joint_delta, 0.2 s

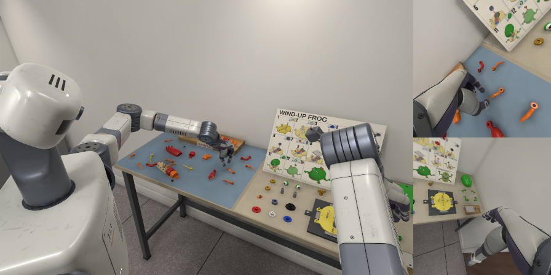R joints 94 31 -67 91 -118 94 -128, 633 -129 289, 0 0 -100, 100 0 0, 96, tips 15 -12 123, 21 106 124, 4 106 125, -13 107 122, -28 104 102. L joints 85 76 -98 98 53 -57 64, 566 485 44, 0 0 -100, -88 -48 0, 9, tips 15 -29 124, 15 -64 125, 6 -44 75, -10 -41 66, -22 -40 59. Torso joints 602. Base. Camera 228 -386 685, 24 85 -48, 96 -29 -3

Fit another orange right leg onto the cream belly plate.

L495490499497494501510501t500500500i500499500m500500500r500500499l500501500 B500500500
